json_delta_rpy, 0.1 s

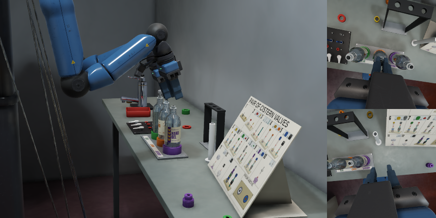R 487 -170 1091, 34 2 -94, 7 -100 0, 32. L 519 65 1041, 35 0 -94, 0 -100 0, 9. Base. Camera 49 -1604 1383, 26 94 -23, 97 -26 2

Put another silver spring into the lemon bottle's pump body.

{"left": {"position": {"x": 0.2, "y": -0.1, "z": -1.5}, "grip": 0.00}}
